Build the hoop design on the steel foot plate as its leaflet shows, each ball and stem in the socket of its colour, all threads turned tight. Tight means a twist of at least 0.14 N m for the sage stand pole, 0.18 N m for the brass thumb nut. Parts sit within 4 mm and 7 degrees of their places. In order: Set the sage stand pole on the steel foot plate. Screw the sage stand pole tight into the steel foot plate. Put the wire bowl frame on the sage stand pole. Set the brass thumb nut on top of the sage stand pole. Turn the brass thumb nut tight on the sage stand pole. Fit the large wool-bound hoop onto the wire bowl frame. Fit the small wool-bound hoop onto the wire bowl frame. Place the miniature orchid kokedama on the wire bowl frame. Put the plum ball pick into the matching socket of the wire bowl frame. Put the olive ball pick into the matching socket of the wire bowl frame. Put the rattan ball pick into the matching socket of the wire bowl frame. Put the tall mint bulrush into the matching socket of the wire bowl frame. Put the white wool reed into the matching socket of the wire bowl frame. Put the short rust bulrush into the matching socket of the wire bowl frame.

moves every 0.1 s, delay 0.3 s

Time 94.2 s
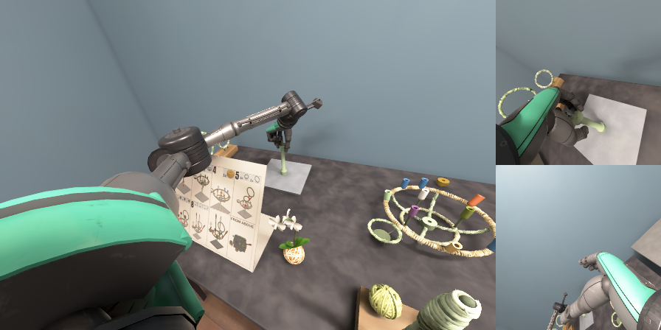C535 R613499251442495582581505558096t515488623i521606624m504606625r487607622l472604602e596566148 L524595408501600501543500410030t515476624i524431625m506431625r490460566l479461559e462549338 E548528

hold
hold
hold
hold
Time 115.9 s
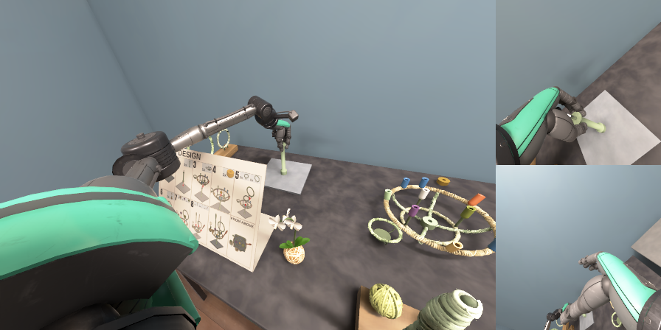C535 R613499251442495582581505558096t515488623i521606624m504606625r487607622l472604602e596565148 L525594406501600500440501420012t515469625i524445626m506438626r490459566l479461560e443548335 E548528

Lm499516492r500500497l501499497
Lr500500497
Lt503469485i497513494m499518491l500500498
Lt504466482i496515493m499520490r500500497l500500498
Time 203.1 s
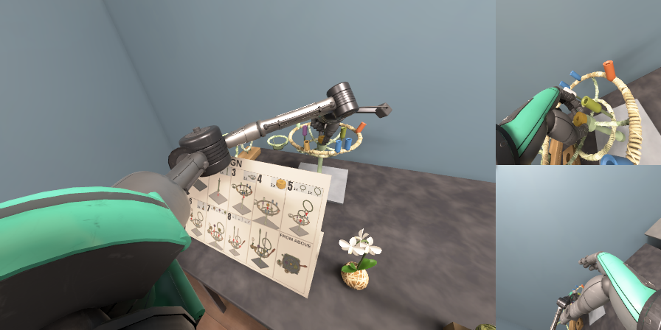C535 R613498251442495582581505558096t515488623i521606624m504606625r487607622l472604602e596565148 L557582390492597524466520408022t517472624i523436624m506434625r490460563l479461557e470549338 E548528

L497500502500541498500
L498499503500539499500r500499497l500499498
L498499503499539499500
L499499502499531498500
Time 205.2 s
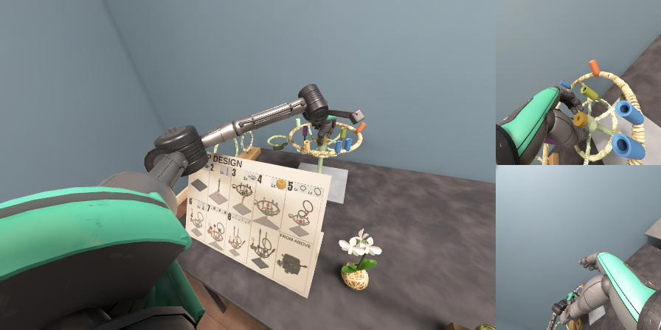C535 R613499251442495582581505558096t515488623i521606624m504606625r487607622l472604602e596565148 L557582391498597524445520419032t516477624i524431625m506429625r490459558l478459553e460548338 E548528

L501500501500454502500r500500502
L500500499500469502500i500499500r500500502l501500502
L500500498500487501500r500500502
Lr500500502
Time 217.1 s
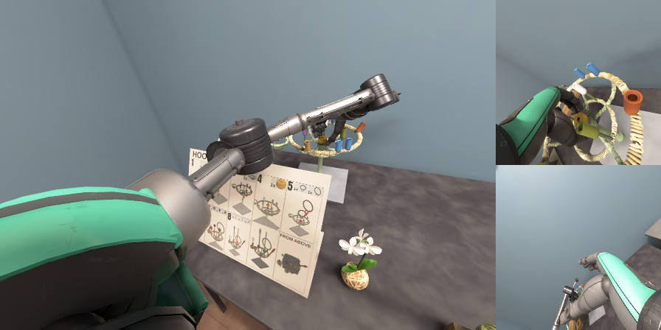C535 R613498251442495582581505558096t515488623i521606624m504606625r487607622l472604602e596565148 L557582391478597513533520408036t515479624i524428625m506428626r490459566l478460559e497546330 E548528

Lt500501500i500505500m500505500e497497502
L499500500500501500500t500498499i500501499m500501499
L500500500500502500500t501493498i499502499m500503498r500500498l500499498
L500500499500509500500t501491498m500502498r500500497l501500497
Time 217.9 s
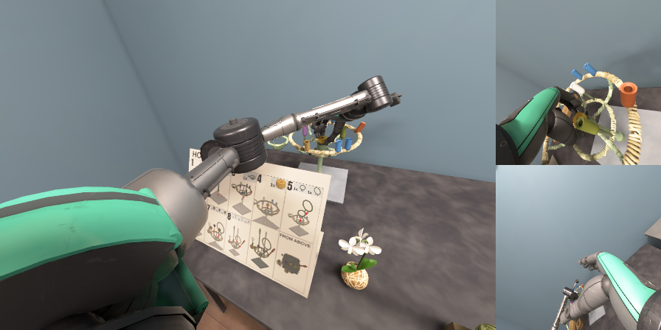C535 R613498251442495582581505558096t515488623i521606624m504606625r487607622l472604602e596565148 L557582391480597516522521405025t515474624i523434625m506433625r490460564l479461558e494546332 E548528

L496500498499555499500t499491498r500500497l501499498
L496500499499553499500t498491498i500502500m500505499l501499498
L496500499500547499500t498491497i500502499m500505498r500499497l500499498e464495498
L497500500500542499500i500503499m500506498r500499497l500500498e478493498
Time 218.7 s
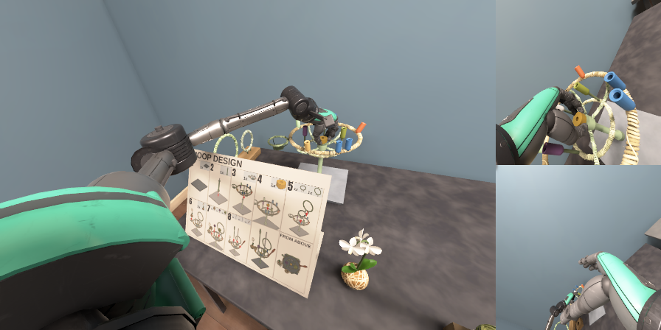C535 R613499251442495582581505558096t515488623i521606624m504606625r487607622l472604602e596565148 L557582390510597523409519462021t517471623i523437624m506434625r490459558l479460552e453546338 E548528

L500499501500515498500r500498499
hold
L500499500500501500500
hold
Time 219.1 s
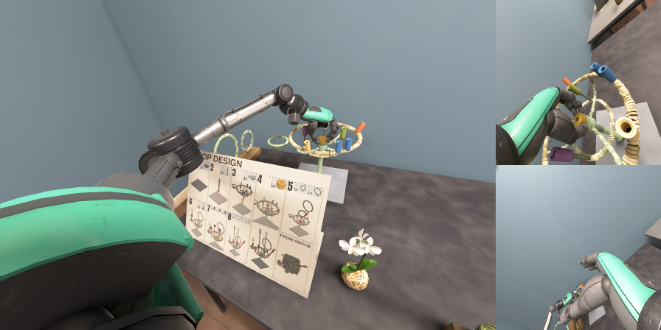C535 R613499251442495582581505558096t515488623i521606624m504606625r487607622l472604602e596565148 L556582390521597515402520506021t516472624i524438624m506434626r490458556l478459551e456548338 E548528

Lt497491498i499501500m500506498
Lt499496499i500501500m500503499
L500500500500499500500t500499500i501500500m500500501
L501500500500490500500t500501500i500499500m500499500
L501500500500476500500t500501500i500498500m500498500
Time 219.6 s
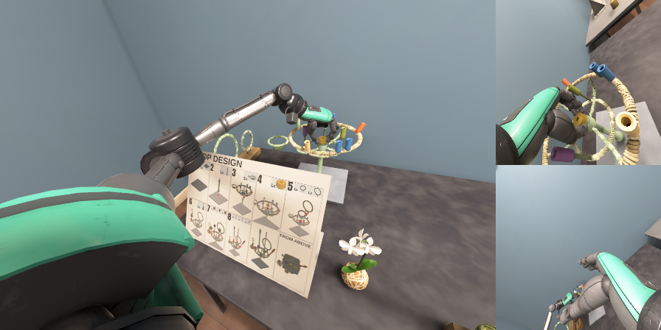C535 R613499251442495582581505558096t515488623i521606624m504606625r487607622l472604602e596565148 L556582390521597515402520508021t516472624i524438624m506434626r490457556l478459551e457549338 E548528

L501501499500466500500t500502500i500497500m500498499
L502500498500462500500t500502500i500497500m500497500
L503500499500461500500t500505500i500493500m500495499r500502504l500500502
L503499500500459499500t499504500i500493500m500495499r500501503l500501503
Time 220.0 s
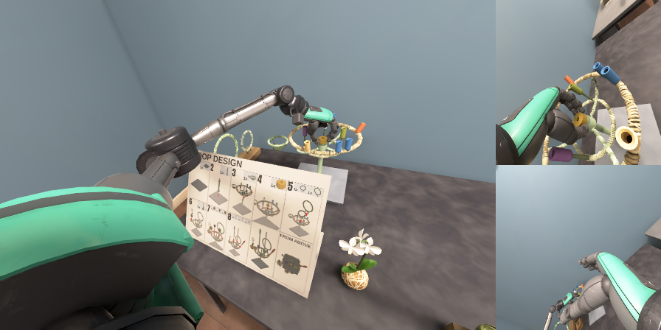C535 R613499251442495582581505558096t515488623i521606624m504606625r487607622l472604602e596565148 L557582390518597518402520491025t516474625i524436625m506433626r490457556l478459551e454548338 E548528

L503500500500453499500i500495501m500497500r500502507l501502506
L503499501500448500500m500499500r500500504
L503499502500445501500m500501500r500500504l500500503e557500498
L503500502500445501500r500500502l500500502
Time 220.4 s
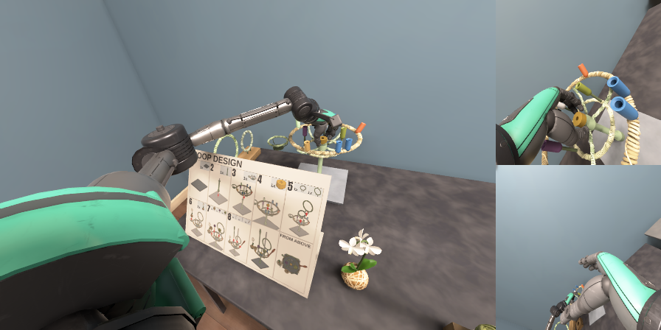C535 R613499251442495582581505558096t515488623i521606624m504606625r487607622l472604602e596565148 L557582390506597525422520440034t516478625i524430625m506427625r490458558l478459553e455546338 E548528

L502500502500448501500r500500502l500500502
L501500502499451501500l501501502
L499500500499465501500r500501501l500500501
L499501498500484502500r500501501l500500501
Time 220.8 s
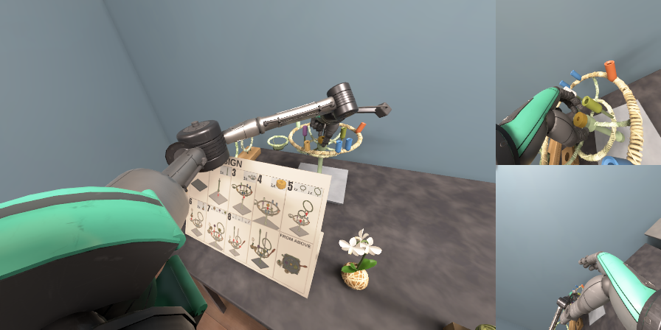C535 R613499251442495582581505558096t515488623i521606624m504606625r487607622l472604602e596565148 L557582391489597522486520403037t515479625i524428626m506427625r490458563l478460557e476547337 E548528

hold
Lr500501501
hold
hold
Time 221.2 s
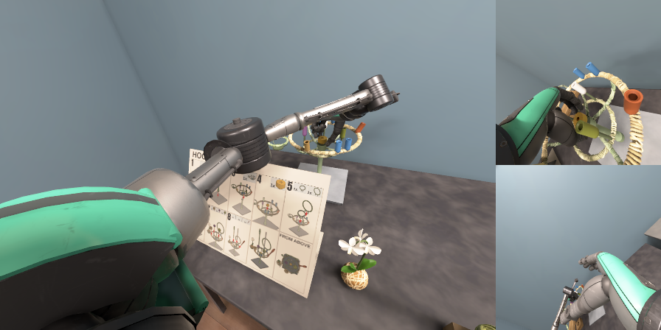C535 R613499251442495582581505558096t515488623i521606624m504606625r487607622l472604602e596565148 L557582391479597513534520408037t515479625i524428626m506427625r490459565l479461559e496546331 E548528

L500500499500501500500t500495500i500505500m500504500
Lt500494500i500506500m500505500
L499499500500502500500i500507500m500505500
Lt500495500i500505500m500505500
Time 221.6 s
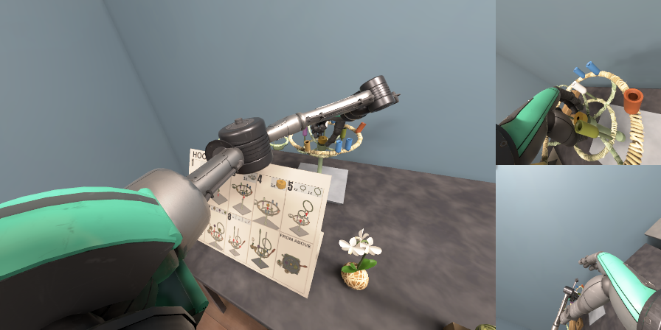C535 R613499251442495582581505558096t515488623i521606624m504606625r487607622l472604602e596565148 L557582391478597513534520408037t515479625i524428626m506427625r490460566l478461560e497546330 E548528

L500500500499502500500t500500499m500505500
L500500500499505500500t500494499i499503499m500501500
L499500500500521500500t500490497i499505498m500502498r500500498l501500498e468501513
L499500499500539499500t501485497i499506498m500503498r500500497
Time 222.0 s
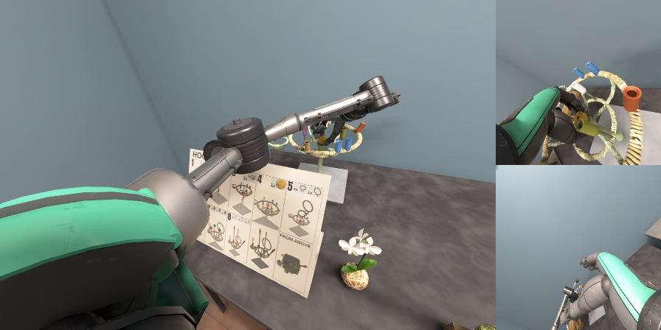C535 R613499251442495582581505558096t515488623i521606624m504606625r487607622l472604602e596565148 L557582391479597514532520407026t515475625i524434626m506433625r490460566l478461560e495546331 E548528

L497499498500550499500m500505498l501500497e432501518
L496499499500553499500t500487497m500506498r500500497
L496499500500555500500t498488497r500500497l501500497
L497500500500554500500
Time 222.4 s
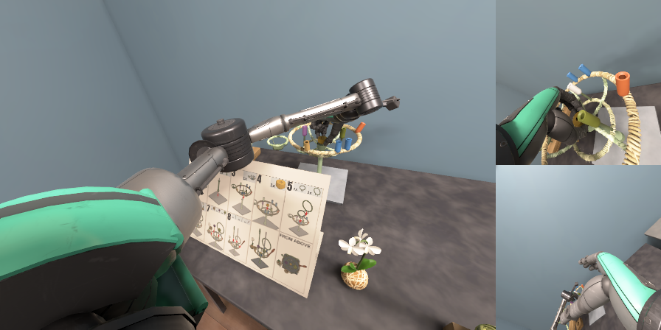C535 R613499251442495582581505558096t515488623i521606624m504606625r487607622l472604602e596565148 L557582391482597518511520403023t516473624i524437625m506433625r490460565l479461559e483547336 E548528

L497500501500549499500r500500497l500500498e463494499
L497499501499543498500t497488497l500500498
L497499502499539499500
L498499503500538499500r500499498l500499498
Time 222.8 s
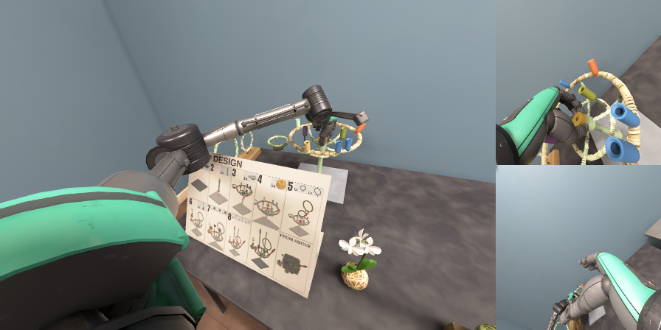C535 R613499251442495582581505558096t515488623i521606624m504606625r487607622l472604602e596566148 L558583390501597525432519429021t517472624i524438625m506434625r490460561l479461555e459547338 E548528

L498499503500538499500
L499499503500533498500
L501499502500519498500t497489497r499499499l500499499
hold
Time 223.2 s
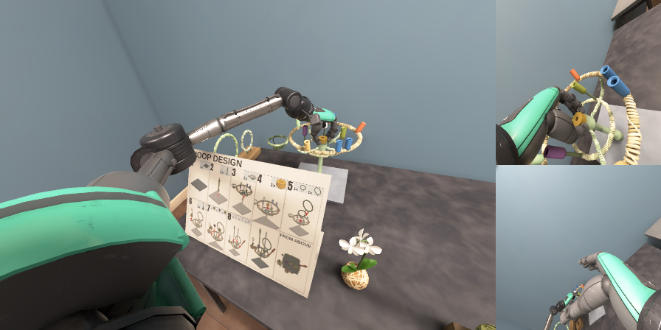C535 R613498251442495582581505558096t515488623i521606624m504606625r487607622l472604602e596565148 L557582390514597519404518479021t517472624i524438625m506434625r490460559l479460553e453546338 E548528

hold
L500500500500500500500t496488496r500499499l500499499
hold
hold
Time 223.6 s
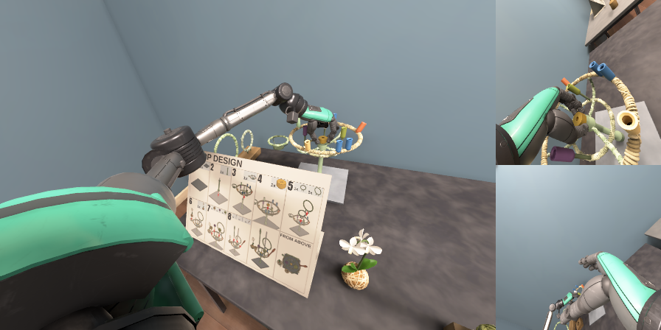C535 R613498251442495582581505558096t515488623i521606624m504606625r487607622l472604602e596565148 L557582390520597514402519508021t517472624i524438625m506434625r490459557l478459552e458548338 E548528

Lr500498499
L500500500
hold
hold
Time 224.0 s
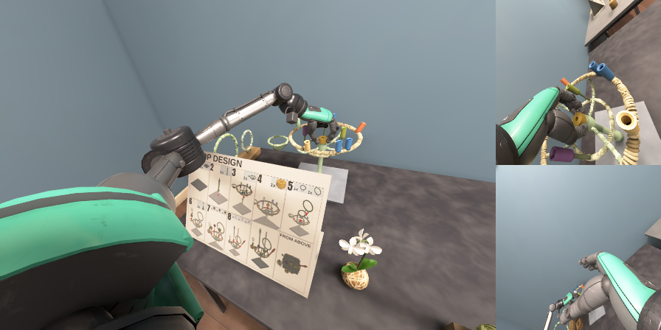C535 R613498251442495582581505558096t515488623i521606624m504606625r487607622l472604602e596565148 L556583390520597514402519508021t516472624i524438625m506434625r490458556l478458551e458548338 E548528

hold
hold
L500500500
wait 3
L501499501500499500500t498493499i500502500m500504499
L502498502500496499500t500498500i500501500m500501500
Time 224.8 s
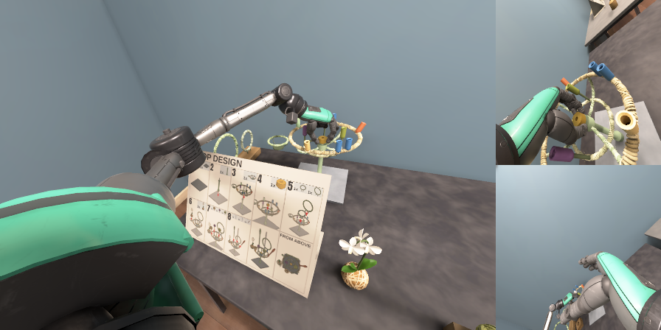C535 R613498251442495582581505558096t515488623i521606624m504606625r487607622l472604602e596565148 L556583390520597514402519508021t515472624i524438625m506434625r490457556l478458551e457548338 E548528

L502499502500483500500t500501500i500499500m500499500
L502499501500470500500i500498500m500498500
L502500500500464500500t499501500i500497500m500498500
L503500499500461500500t500501500i500498500m500497500
L503499499500460500500t501504500i499493500m500496500r500501502l500501501
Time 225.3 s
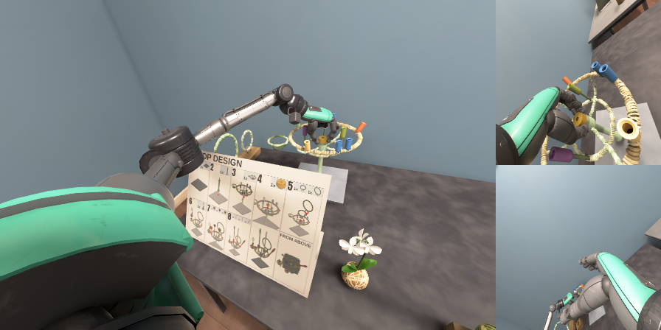C535 R613498251442495582581505558096t515488623i521606624m504606625r487607622l472604602e596565148 L557582390519597516402519498023t516474625i524438625m506433625r490457556l478458551e456548338 E548528

L504499499501456500500t501504500r500504504l501503503
L503499500501450500500r500501505l500501504
L503499501501446500500t500501500i500498500r500501503l500501503
L502499501501445501500r500500506l500501506
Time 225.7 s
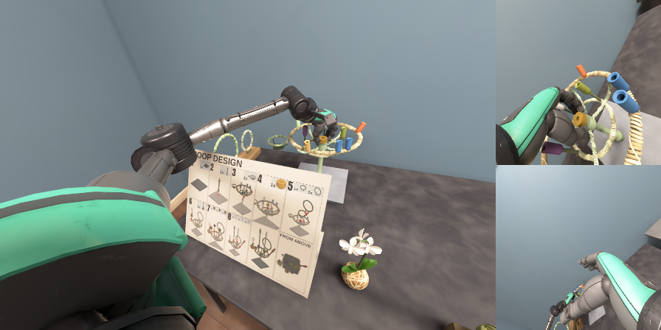C535 R613498251442495582581505558096t515488623i521606624m504606625r487607622l472604602e596565148 L557582390508597523418519447030t515476625i524433625m506430625r490457556l478458551e454545338 E548528

L502500501500447501500
L502500501500450501500r500501505
L501500500500457502500r500500502e563492478
L500500498500474502500
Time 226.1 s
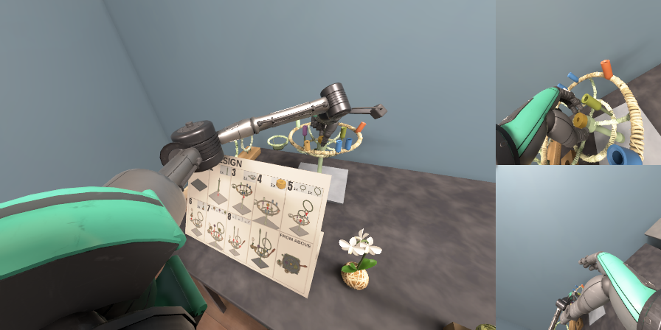C535 R613498251442495582581505558096t515488623i521606624m504606625r487607622l472604602e596565148 L557582391491597523477520405036t515479624i523428625m506428625r490459561l478460556e473547338 E548528

Ll501500500
hold
hold
hold
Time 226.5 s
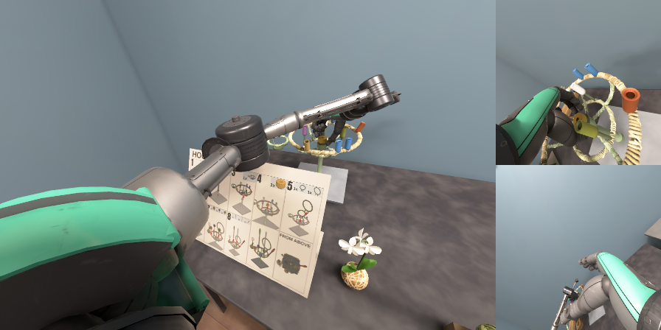C535 R613498251442495582581505558096t515488623i521606624m504606625r487607622l472604602e596565148 L557582391479597514533520408036t515479624i523428625m506428625r490460566l478461559e496544331 E548528

Lt500499500
Lt500495500i500505500m500505500
L499500500500501500500
L499500500500502500500t500495500i500505500
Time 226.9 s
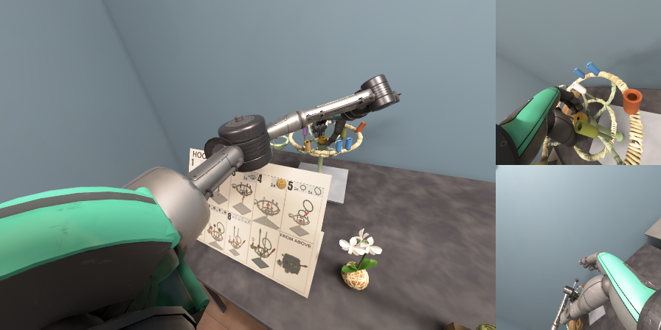C535 R613498251442495582581505558096t515488623i521606624m504606625r487607622l472604602e596565148 L557582391478597514534521408036t515479624i523428625m506428625r490460566l479461559e497544330 E548528

Lt500495500i500505500m500505500
L500499500500501500500t500497500i500501500m500501500
L500499500500505500500t500493498i500502499m500503499r500500498l500499499
L499500500500521500500t500488496i499504498m500505497r500500497l500500497
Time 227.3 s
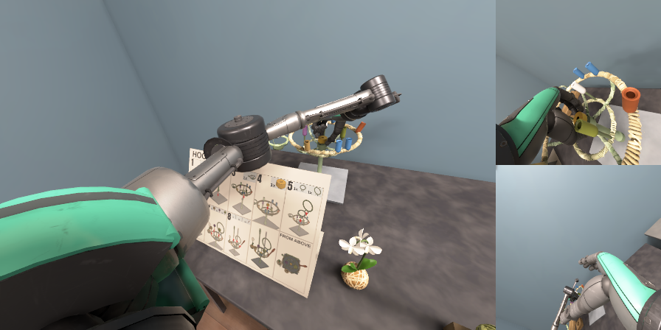C535 R613498251442495582581505558096t515488623i521606624m504606625r487607622l472604602e596565148 L557582391479597514532521408028t516475625i523433625m506432625r490460566l479461559e496545331 E548528

L498500499500537500500t500487496l501500497
L497499499500548499500t501486497i500505499m500506498r500500497l501500497
L497499499500553499500r500500497l501499498e433500512
L497499499500555500500l500500498
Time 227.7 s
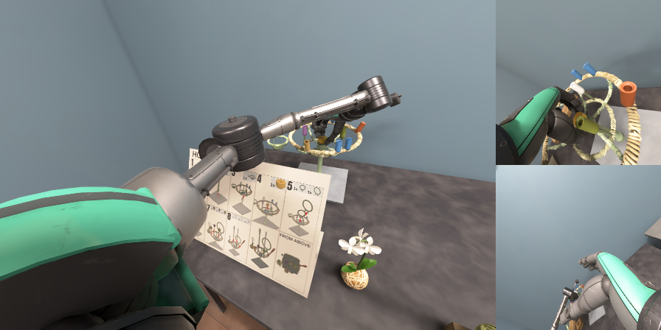C535 R613498251442495582581505558096t515488623i521606624m504606625r487607622l472604602e596565148 L557582391480597517520521404025t515474624i523435625m506433625r490460564l479461558e490545333 E548528

L497500499499554500500r500500497l500500498
L498500500499549499500t499487496i499504499l500500498
L498500500500544498500e474495498
L498500501500541498500t499487497r500499498l500499498
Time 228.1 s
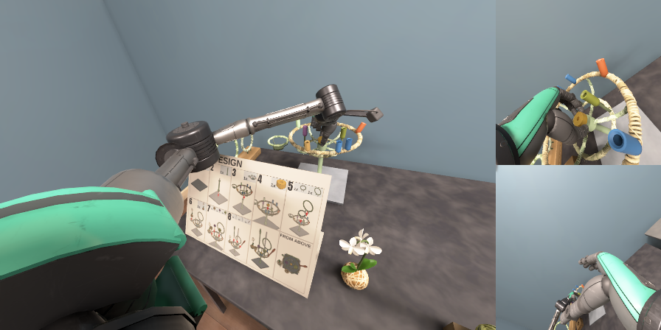C535 R613498251442495582581505558096t515488623i521606624m504606625r487607622l472604602e596565148 L557582391496597525450520416023t517473624i524436625m506434625r490460561l479460555e464546339 E548528

L498499501500539499500
L499499502500538499500
L500499501499533499500i499505499m500506498r499499498l500499499
L500499501499520498500
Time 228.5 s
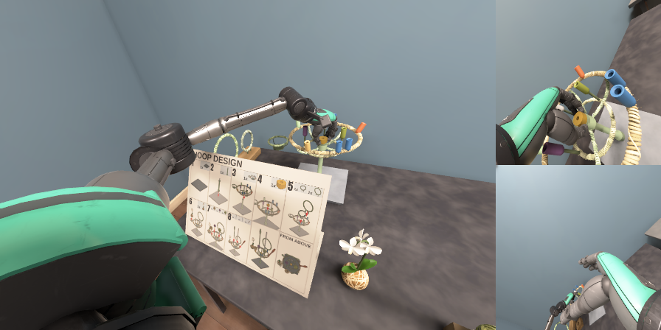C535 R613499251442495582581505558096t515488623i521606624m504606625r487607622l472604602e596565148 L557583390512597522409519464023t516473624i524435625m506434625r491460559l479460553e452545338 E548528

L501499500
Lr500498499
hold
Lt499492498i499503499m500504499r500499500
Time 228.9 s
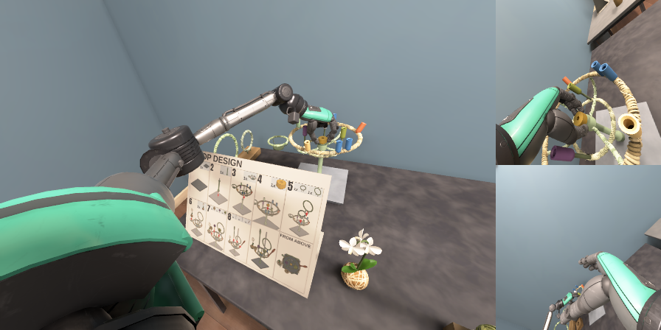C535 R613499251442495582581505558096t515488623i521606624m504606625r487607622l472604602e596565148 L556582390521597514402520506023t516473624i524435625m506434625r490458556l478459551e457548338 E548528

L501499500500499500500t500498500i500501500m500501500r500501500
L501499500500494500500t500501500i500499500m500499500
L501499500500481500500t500501500i500498500m500498500
L501500499500470501500t500501500i500497500m500497500
L502500498500465500500t500502500i500497500m500497500
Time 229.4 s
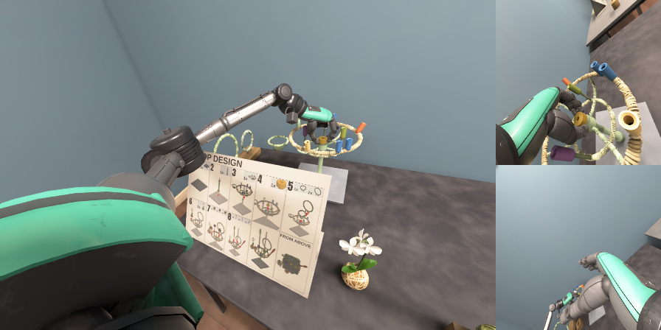C535 R613499251442495582581505558096t515488623i521606624m504606625r487607622l472604602e596565148 L557582390521597514402520507024t516474625i523435625m506434625r490457556l478459551e457548338 E548528

L502500498500464500500t500504500i500495500m500496500r500501502l500501501
L502500498500463500500t499503500r500502506l501503503
L503500499501459500500i500497500r500500505l500502505
L503500501501452501500i500498500m500499500r500501504l500501503
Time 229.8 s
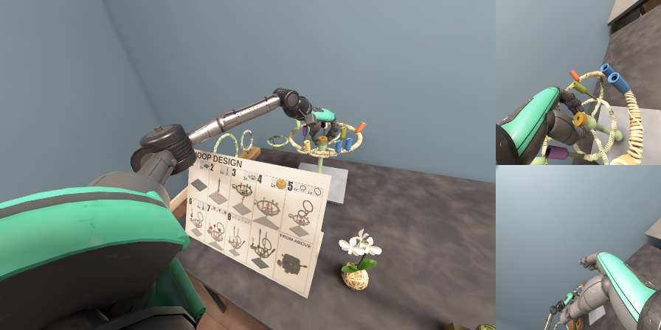C535 R613499251442495582581505558096t515488623i521606624m504606625r487607622l472604602e596565148 L557582390514597520406519471029t516476625i524433625m506431625r490458556l478459551e453546338 E548528

L503499501500447501500r500500502l500500502e550499501
L503499501500445501500r500500502l501500502
L502499501501446501500r500500502
L501500501500450502500r500500502
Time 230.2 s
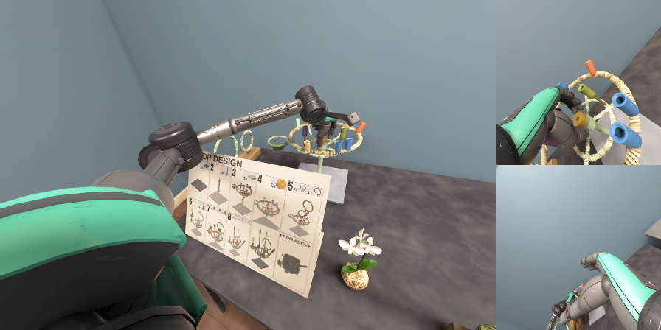C535 R613499251442495582581505558096t515488623i521606624m504606625r487607622l472604602e596565148 L557583390500597525440520423036t515479625i524428625m506428625r490459561l478461555e460546338 E548528

L501500501499456502500r500500502l500500502
L500501499500472502500r500500502
L499501498500489502500
L498500499l500500501
